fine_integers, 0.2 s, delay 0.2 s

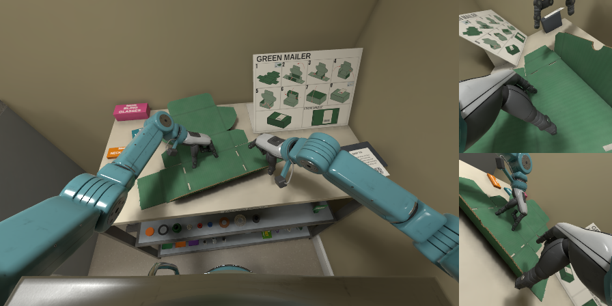R 457 -99 118, 15 9 -99, 81 56 17, 63, tips 16 -6 125, 15 100 125, 6 44 74. L 524 88 16, -21 -14 -97, -50 87 -2, 56, tips 18 4 125, 16 -89 128, 6 -45 62. Base. Head 0 54. Camera 116 -1 624, 58 0 -81, 0 -100 0
45743,-9883,11811,14201,26925,2212,6254,1576,-573,12462,1462,10007,12546,603,4355,7398,52443,8778,1569,7432,-28042,1174,5631,1782,441,12536,1644,-8888,12801,616,-4491,6222,0,0,0,-12,9505

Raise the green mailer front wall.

52543,-13264,10631,13479,27751,1328,6338,1493,-694,12422,1471,9988,12559,604,4355,7408,51962,9107,207,7459,-27958,970,4166,1586,-902,12771,1615,-8370,12831,617,-4494,6212,11,-15,4,-16,9496
